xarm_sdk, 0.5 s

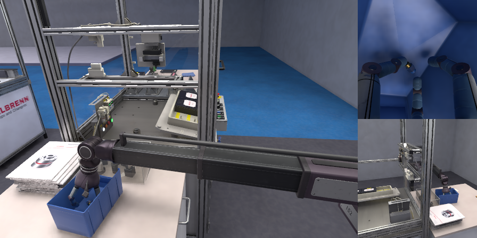R 1074 -94 15, 27 8 -96, 96 -14 25, 44, tips 0 -30 146, 26 15 147, -26 15 146. Camera 608 503 669, 12 -90 -43, -99 -12 -3
arm.set_servo_cartesian([1073.7, -94.4, 15.0, 165.3, -6.7, 83.3])
arm.set_gripper_position(266)
arm.move_thumb(0.0, -30.2, 146.5)
arm.move_index(26.2, 15.3, 146.7)
arm.move_middle(-26.2, 14.8, 146.3)

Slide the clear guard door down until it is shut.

arm.set_servo_cartesian([1073.5, -94.8, 66.6, 164.9, -6.9, 83.3])
arm.set_gripper_position(264)
arm.move_thumb(0.0, -31.0, 146.4)
arm.move_index(25.8, 15.1, 146.0)
arm.move_middle(-26.1, 14.6, 146.3)
